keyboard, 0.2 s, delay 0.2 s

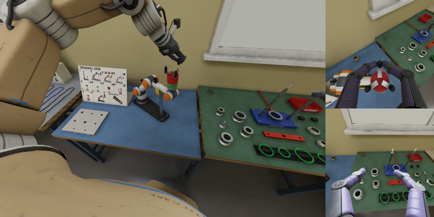R 519 216 247, 21 51 83, 97 0 -25, 66, tips 0 -42 146, 0 41 147. L 71 216 508, 49 71 51, 72 0 -69, 9, tips 0 13 146, 0 -13 147. Base. Head 24 47. Camera 663, 0 73 68, 100 0 0

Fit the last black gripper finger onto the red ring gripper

L> f10 s1 x9
